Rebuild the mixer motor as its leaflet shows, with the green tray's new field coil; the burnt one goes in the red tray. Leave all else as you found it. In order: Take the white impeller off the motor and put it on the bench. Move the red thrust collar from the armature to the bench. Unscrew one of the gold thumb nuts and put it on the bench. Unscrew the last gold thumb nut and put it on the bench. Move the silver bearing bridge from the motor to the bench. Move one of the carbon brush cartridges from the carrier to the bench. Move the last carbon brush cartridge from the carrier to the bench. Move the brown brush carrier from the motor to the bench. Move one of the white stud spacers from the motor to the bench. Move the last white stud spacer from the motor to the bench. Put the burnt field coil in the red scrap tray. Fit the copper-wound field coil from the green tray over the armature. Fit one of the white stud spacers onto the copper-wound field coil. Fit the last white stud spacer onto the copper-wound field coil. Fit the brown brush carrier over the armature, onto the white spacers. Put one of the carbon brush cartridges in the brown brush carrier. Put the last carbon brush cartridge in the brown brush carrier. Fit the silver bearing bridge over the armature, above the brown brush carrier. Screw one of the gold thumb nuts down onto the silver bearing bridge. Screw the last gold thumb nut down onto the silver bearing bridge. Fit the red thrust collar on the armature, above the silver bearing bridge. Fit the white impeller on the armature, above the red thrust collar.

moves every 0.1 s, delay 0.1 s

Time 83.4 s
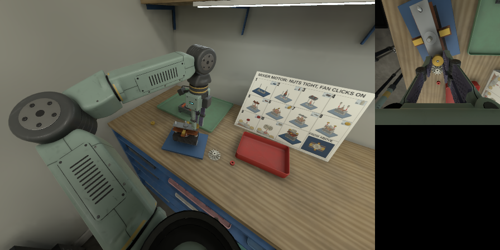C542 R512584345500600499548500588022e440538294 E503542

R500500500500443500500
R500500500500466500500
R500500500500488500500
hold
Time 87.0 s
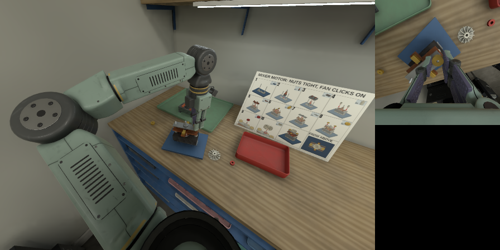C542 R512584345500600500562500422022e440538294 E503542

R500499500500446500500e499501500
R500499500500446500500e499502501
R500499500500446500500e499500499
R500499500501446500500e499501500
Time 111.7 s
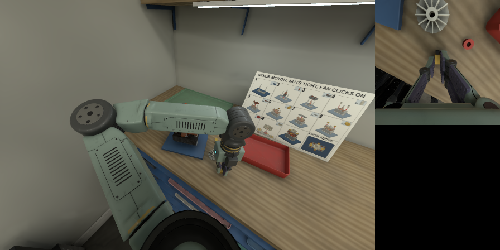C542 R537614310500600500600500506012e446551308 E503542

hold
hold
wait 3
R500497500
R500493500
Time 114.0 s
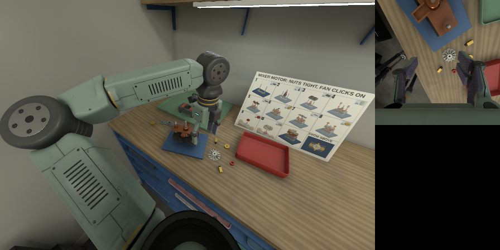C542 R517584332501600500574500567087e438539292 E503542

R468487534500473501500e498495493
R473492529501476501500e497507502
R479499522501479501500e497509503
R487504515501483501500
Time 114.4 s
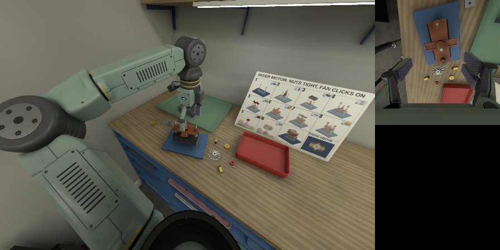C542 R504579346501600499543500590103e436538289 E503542

R493505508501488501500
R497504504500494500500
R499503501500498500500
hold
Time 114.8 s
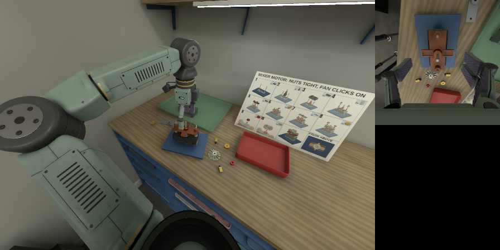C542 R501581349500600499529501596103e436538289 E503542

hold
hold
R500512500
R500523500
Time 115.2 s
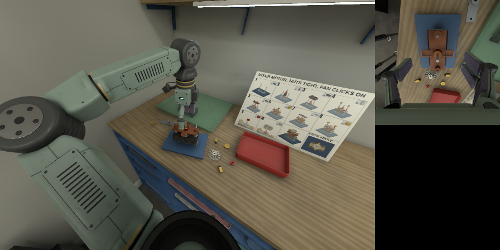C542 R501581349500600500529500596103e436538289 E503542

R500527500
R500524500
R500517499
R500510500
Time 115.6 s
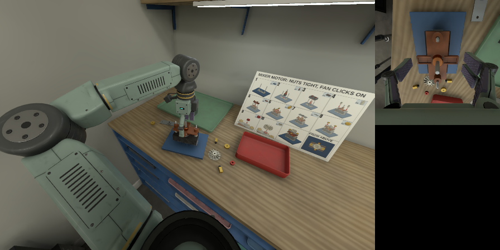C542 R501592349500600500529500596103e434542289 E503542

hold
hold
hold
R500500500500500500475
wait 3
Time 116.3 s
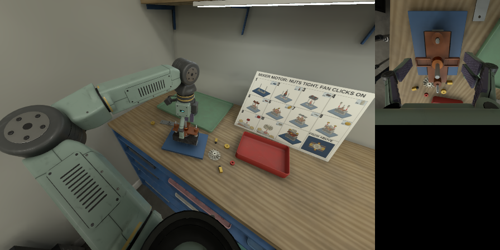C542 R501594349500600500529500596103e434543289 E503542

hold
hold
hold
hold
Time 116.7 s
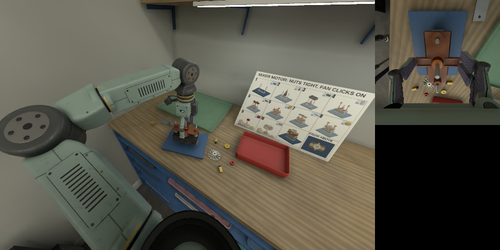C542 R501594349500600500529500596089e434543289 E503542

hold
hold
R500496500
R500489500
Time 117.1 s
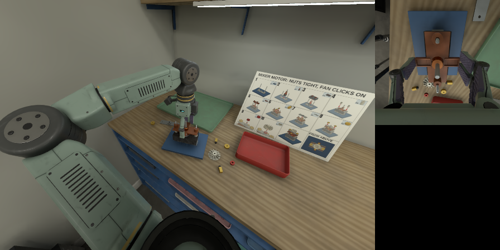C542 R501594349500600500529500596088e434543289 E503542

R500483500
R500478500
R500476500
R500476500e504492500
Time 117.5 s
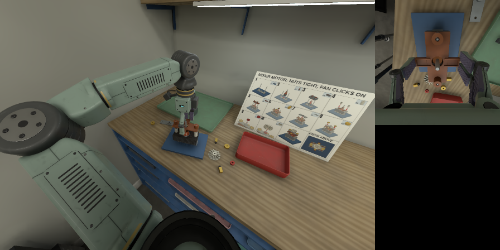C542 R501587349500600500529500596088e435540289 E503542

R494478502e501496499
R482482507
R468489513
R457495517
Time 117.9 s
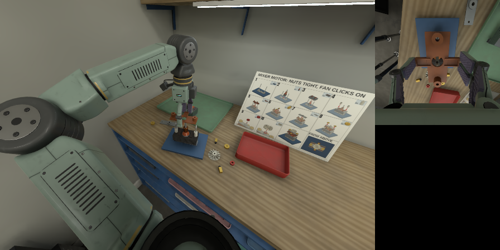C542 R497578350500600500529500596088e435538288 E503542

R452504518
R452514518
R456524517
R461533515
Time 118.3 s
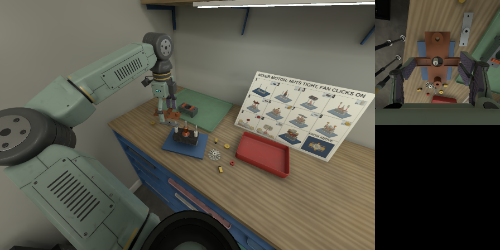C542 R478579357501600499529501596088e431542284 E503542

R468541512
R476547509
R484550506e489528496
R491547504e491528498
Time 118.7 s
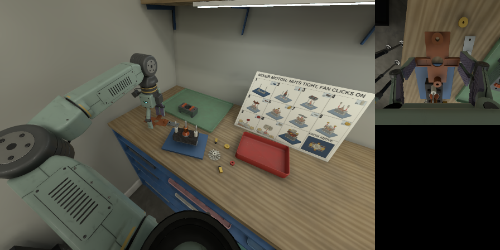C542 R464596363500600499529501596088e427551283 E503542

R495539502e494520498
R498530501e496514498
R500521500
R500515500
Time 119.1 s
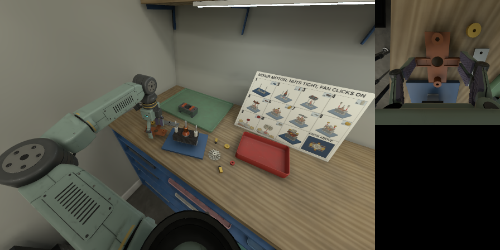C542 R461612364500600500529500596088e424560282 E503542

R500508500
hold
hold
hold
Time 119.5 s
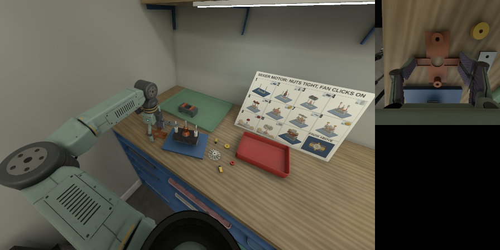C542 R461617364500600500529500596088e423562282 E503542

R500500500500500500514
R500500500500500500510
hold
hold
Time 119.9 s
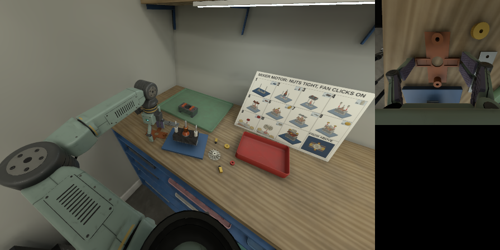C542 R461617364500600500529500596098e423562282 E503542

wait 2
R500498500
R500493500
R502483499
R504470499
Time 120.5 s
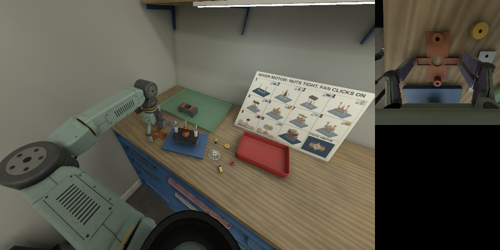C542 R461615364500600500529500596099e423561282 E503542

R508460497
R515456493
R522457491
R528460489
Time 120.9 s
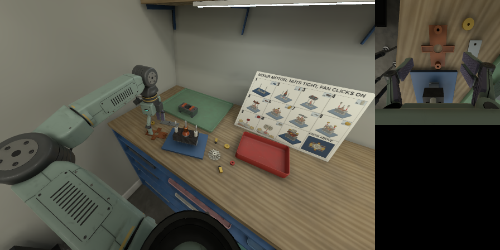C542 R465600362500600500529500596099e426553282 E503542

R531466487
R534470486
R533475486e509487506
R528482488
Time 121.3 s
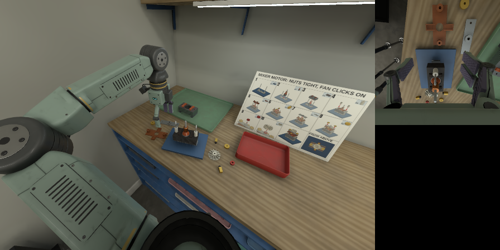C542 R478584357500600500529500596099e430544283 E503542

R521488491
R516492493
R511496495
R506499498
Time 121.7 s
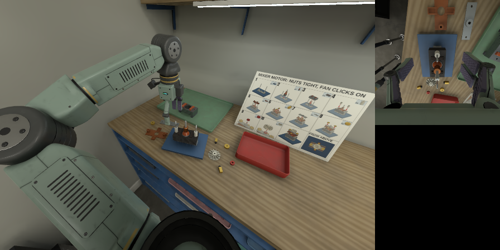C542 R488578353500600500529500596098e432540285 E503542

R503500499
R501500500
hold
hold
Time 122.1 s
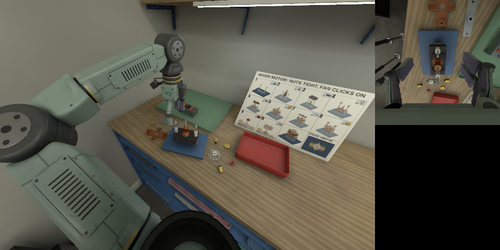C542 R490578352500600500529500596099e433540285 E503542

hold
R500510500500500500460
R500520500500500500460
R500529500500500500460
R500532500500500500460
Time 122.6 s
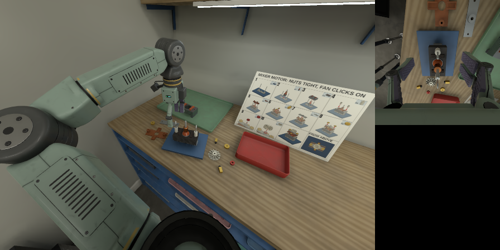C542 R489582352500600500529500596092e432541285 E503542

R499528500500500500460
R500520500500500500460
R500512500501500500461
R500506500
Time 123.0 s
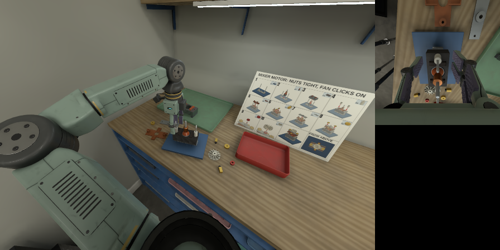C542 R489594352500600500529500596058e430546285 E503542

R500503500
hold
hold
hold
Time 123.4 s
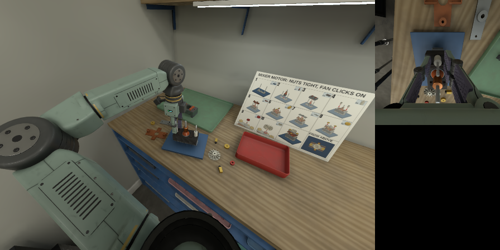C542 R489596352500600500529500596028e430547285 E503542

R500500500500500500479
hold
hold
hold
hold
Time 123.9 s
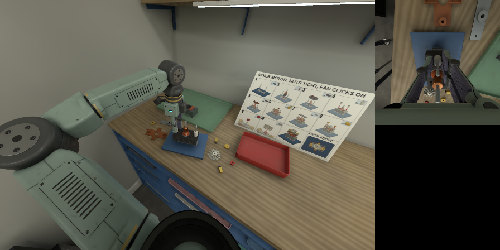C542 R489596352500600500529500596015e430547285 E503542

hold
hold
hold
R500495500
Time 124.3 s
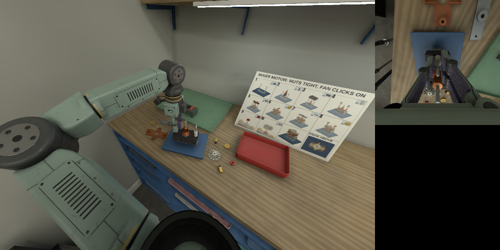C542 R489596352500600500529500596013e430547285 E503542

R500486500
R500478500
R500474500e504491501
R500471500
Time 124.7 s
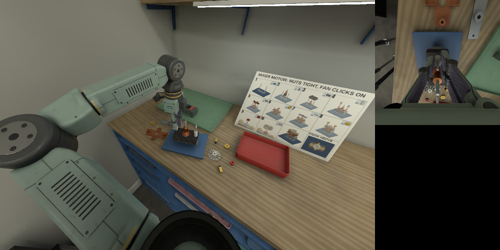C542 R489590352500600501529500596013e430544285 E503542

R500470500
R494479502499500500500
R483491505
R471505509
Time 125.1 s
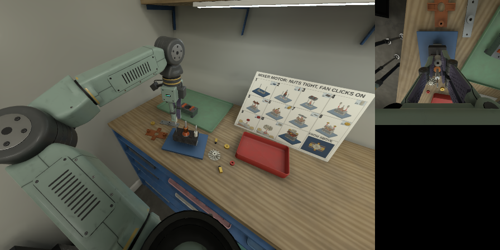C542 R489579352500600500529500596013e432540285 E503542

R462515513
R458521515
R456524515
R457525514
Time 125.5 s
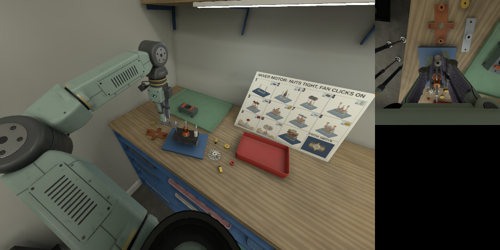C542 R474584357500600499529501596013e429545282 E503542

R457526514e491519495
R459527514e492520497
R460529514
R463529512
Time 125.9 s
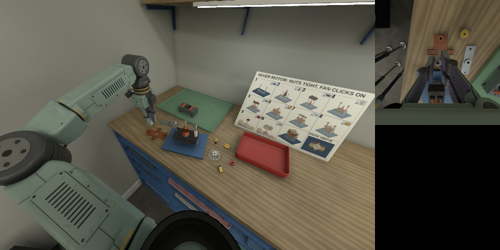C542 R455595363501600499529501596013e425553281 E503542

R468528511
R475525509
R484521505
R491517503
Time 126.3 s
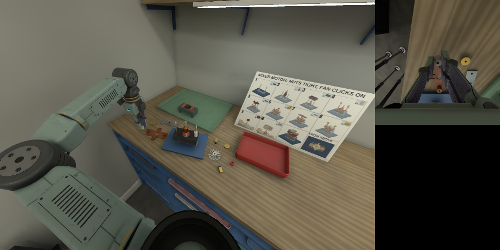C542 R442607368500600499529501596013e423560281 E503542

R497512501
R500508500
R500503500
hold
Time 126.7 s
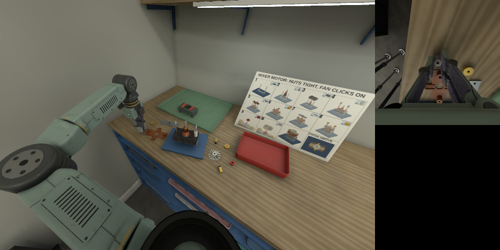C542 R439613369500600500529500596013e423562280 E503542

hold
hold
R501500500500500500515
hold
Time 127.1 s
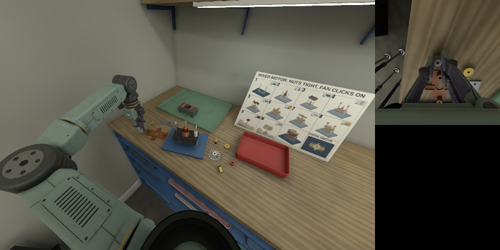C542 R439613369500600500529500596013e423562280 E503542

R500500500
hold
hold
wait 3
R500495500
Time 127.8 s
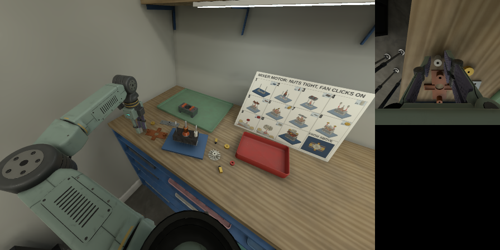C542 R439613369500600500529500596028e423562280 E503542

R500486500
R505475499
R513466496
R524464492
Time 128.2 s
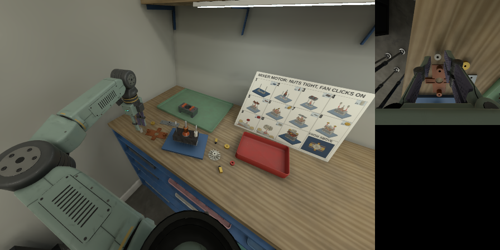C542 R441605368500600500529500596028e423559281 E503542

R533466489
R539470487
R543473486
R544477486e507488505
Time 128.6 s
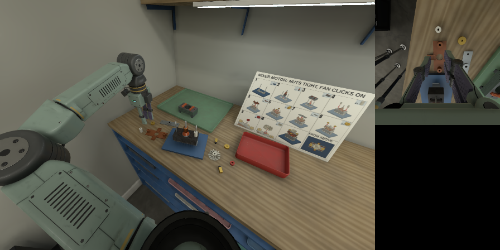C542 R455591363499600500529500596028e425551280 E503542

R546479486
R546481485
R547482485
R548484485
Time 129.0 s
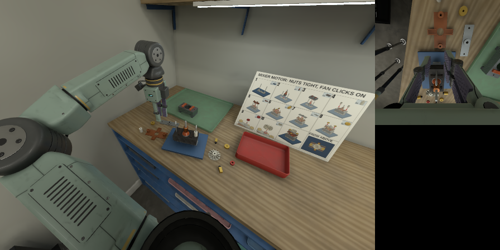C542 R475582357499600500529500596028e429545282 E503542

R549486485
R548489485
R547491484
R542494486
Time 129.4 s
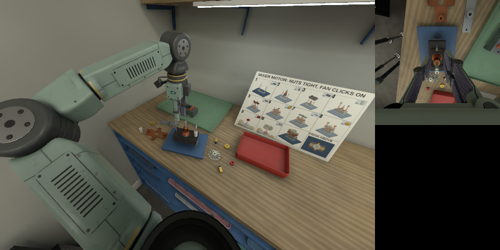C542 R496576350499600500529500596028e435538286 E503542

R537497488e512494512
R527502492
R519506494
R511507496500500499500
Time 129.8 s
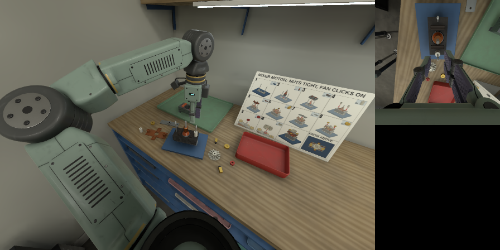C542 R510576346499600500529500596028e440534291 E503542

R505506498
R501504500
hold
hold
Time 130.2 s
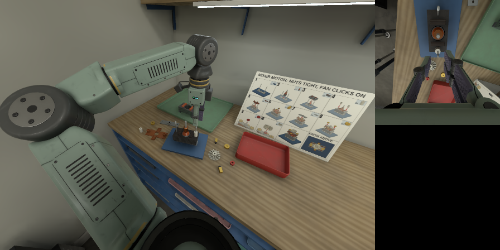C542 R512578345500600500529500596028e441535292 E503542

hold
R500509500
R500520500
R500529500
R500533500
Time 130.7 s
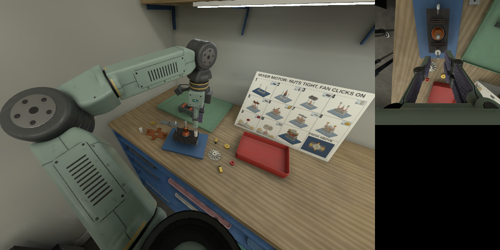C542 R512582345500600500529500596028e440536293 E503542

R500529500
R500520501
R500512500
R500506500
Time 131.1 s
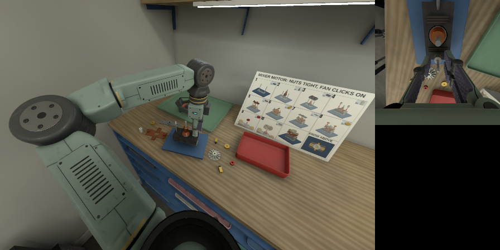C542 R512594345500600500529500596028e438540294 E503542

R500503500
hold
hold
R500500500500500500479
hold
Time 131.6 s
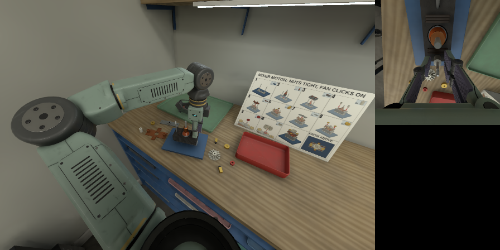C542 R512596345500600500529500596028e438541294 E503542

hold
hold
hold
hold
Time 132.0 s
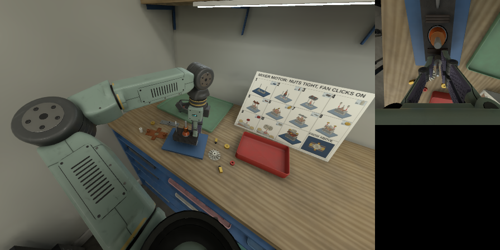C542 R512596345500600500529500596014e438541294 E503542

hold
hold
R500498500
R500491500e500500500
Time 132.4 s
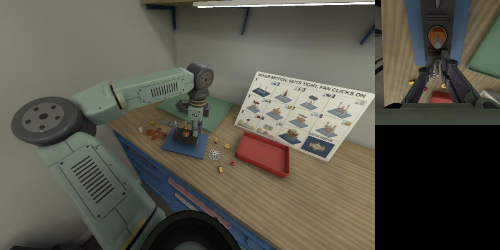C542 R512596345500600500529500596013e438541294 E503542

R500482500
R500476500
R500472500
R500471500
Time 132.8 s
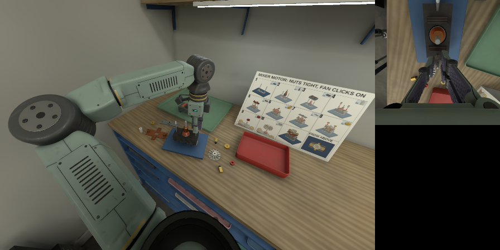C542 R512589345500600500529500596013e439539293 E503542

R502473501
R512482504500502500500e511498512
R523494509500504500500e515511526
R534508514500505500500e522513533
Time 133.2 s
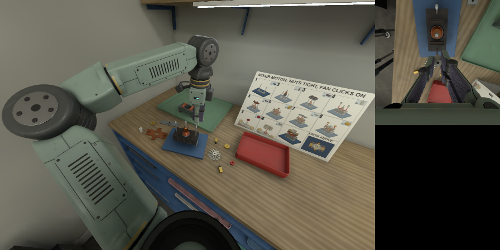C542 R514578346500600500530500596013e442535295 E503542

R542518516500505500500e529510534
R545525516501505500500
R543530516501505500500
R539535515501505499500
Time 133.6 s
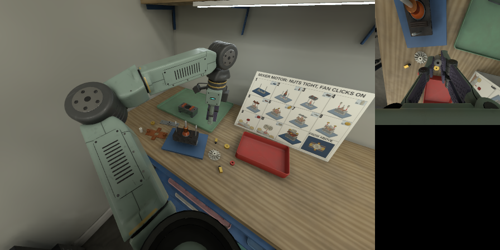C542 R530584352500600499537501593013e453540309 E503542

R535538514501505499500
R529540511501504499500
R520538508501503499500
R512533504500502499500
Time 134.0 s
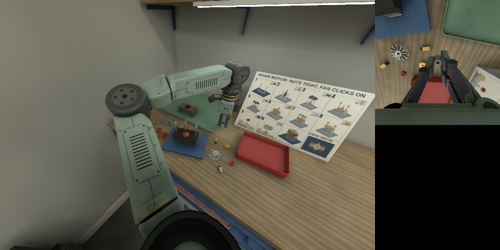C542 R546600358500600499543501590013e465546319 E503542

R506526502
R502518501501501500500
R500511500
R499505500500500500500
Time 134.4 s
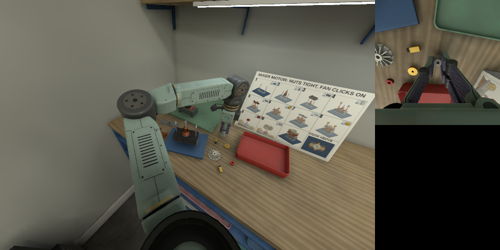C542 R549611359500600500545500589013e467551322 E503542

hold
R500500500
hold
R500500500500500500514
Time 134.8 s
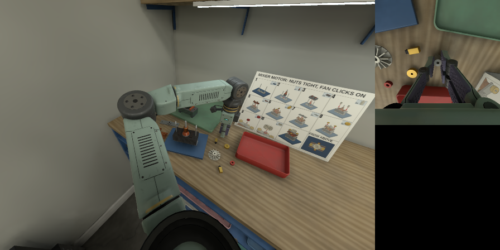C542 R549613359500600500545500589013e467552322 E503542

R500500500500500500513
hold
R500500500
hold
